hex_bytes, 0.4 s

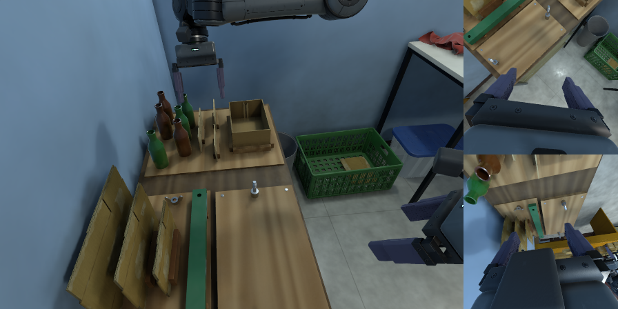R -100 340 590, 4 88 -48, 100 0 9, 94. L 233 379 215, -39 83 40, 77 5 64, 94. Base. Camera 593, -5 68 73, 100 7 0

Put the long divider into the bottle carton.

BC27547D27CDB1683B000800800800800800800000800800800
